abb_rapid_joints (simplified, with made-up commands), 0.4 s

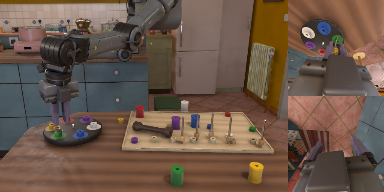R joints 11 0 2 89 0 -100 -2, 497 -261 796, 0 0 -100, 0 -100 0, 94. L joints 51 34 34 37 8 -99 58, 524 685 942, 7 -16 -98, 93 36 0, 21. Torso joints 457. Base. Camera 484 1438 1247, -26 -91 -31, -96 28 -1
T_ROB_R: MoveAbsJ [11.1,0.3,1.9,88.9,-0.3,-100.0,-1.7], v10, fine, tool0;
T_ROB_R: g_MoveTo 94.0;
T_ROB_L: MoveAbsJ [51.0,34.2,33.8,36.6,7.7,-98.9,57.7], v10, fine, tool0;
T_ROB_L: g_MoveTo 20.8;
Set_torso [456.6];
Set_base [0.0,0.0,0.0];

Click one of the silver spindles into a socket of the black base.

T_ROB_L: MoveAbsJ [52.1,35.0,33.9,31.1,7.1,-94.6,57.7], v60, fine, tool0;
Set_base [0.0,0.1,0.0];
